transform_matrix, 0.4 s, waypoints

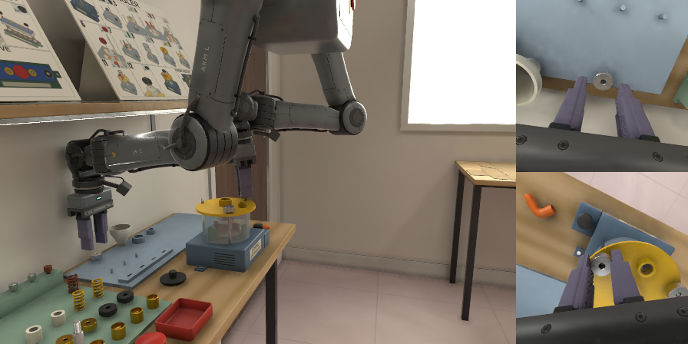R 153 -55 156, -7 -5 -100, -57 82 0, 24. L 472 121 54, 0 0 -100, 1 100 0, 36. Base. Camera -174 819 383, 31 -93 -19, -95 -31 -1
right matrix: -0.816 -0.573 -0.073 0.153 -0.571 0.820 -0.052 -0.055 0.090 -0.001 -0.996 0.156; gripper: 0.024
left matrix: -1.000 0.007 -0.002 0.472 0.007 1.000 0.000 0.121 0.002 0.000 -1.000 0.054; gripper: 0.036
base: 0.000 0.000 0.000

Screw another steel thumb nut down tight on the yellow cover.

right matrix: -0.980 -0.182 -0.085 0.153 -0.182 0.983 -0.014 -0.056 0.086 0.001 -0.996 0.150; gripper: 0.000
left matrix: -1.000 0.007 -0.002 0.472 0.007 1.000 0.000 0.121 0.002 0.000 -1.000 0.055
